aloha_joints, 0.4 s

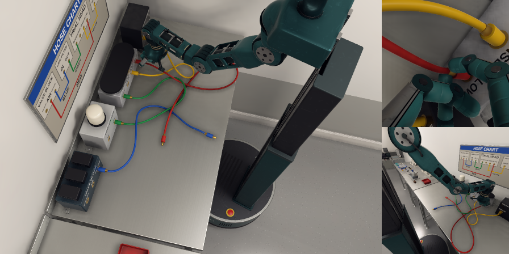R joints 7 33 59 -6 -104 -28, 592 -46 50, 43 16 -89, 84 29 46, 19, tips 0 29 104, 12 7 148, -9 5 147. Torso joints 839. Base. Camera 5 755 1440, 16 -40 -90, -88 -47 5
[0.128, 0.582, 1.035, -0.097, -1.818, -0.485, 0.13, 0.000, 0.029, 0.104, 0.012, 0.007, 0.148, -0.009, 0.005, 0.147, 0.839, 0.000, 0.000, 0.000]

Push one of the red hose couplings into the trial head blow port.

[0.124, 0.598, 1.007, -0.093, -1.786, -0.477, 0.03, 0.000, 0.029, 0.107, 0.001, 0.001, 0.142, 0.006, -0.004, 0.137, 0.838, 0.000, 0.000, 0.000]
